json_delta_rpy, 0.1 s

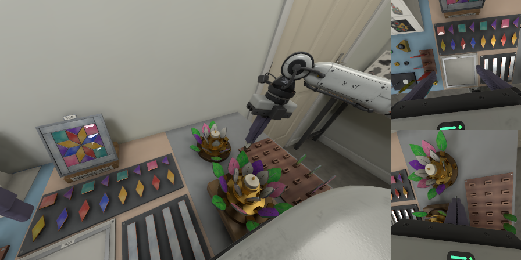R 362 -376 132, 5 18 -98, -35 -92 -18, 2. L 350 270 219, 0 0 -100, 0 -100 0, 128. Base. Camera 145 -38 479, 67 -33 -66, -44 -90 0

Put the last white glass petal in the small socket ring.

{"right": {"position": {"x": 15.2, "y": 8.8, "z": -0.3}, "rotation": {"roll": 1.0, "pitch": -0.5, "yaw": -9.2}, "grip": 0.00}}
